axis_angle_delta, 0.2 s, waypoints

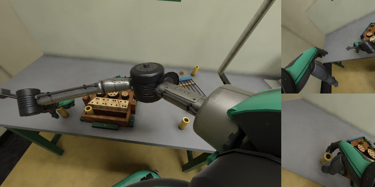R 531 130 56, 10 23 -97, 83 -56 -5, 52, tips 15 13 125, 24 80 125, 7 80 126, -10 40 66, -21 40 59. L 410 331 396, 0 0 -100, -99 16 0, 96, tips 15 12 123, 21 -106 124, 4 -106 125, -13 -107 122, -28 -104 102. Base. Head -28 43. Camera 114 -38 505, 58 -34 -74, -46 -88 4

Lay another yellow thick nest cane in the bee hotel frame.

right position: -0.3 -0.5 4.3; rotation: -0.93 0.37 0.00 4.5; gripper: 5.2; thumb: 0.0 0.0 0.0; index: 0.0 0.0 0.0; middle: 0.0 0.0 0.0; ring: 0.0 0.0 0.0; little: 0.0 0.0 0.0
left position: 0.0 0.0 0.0
base: 0.0 0.0 0.0
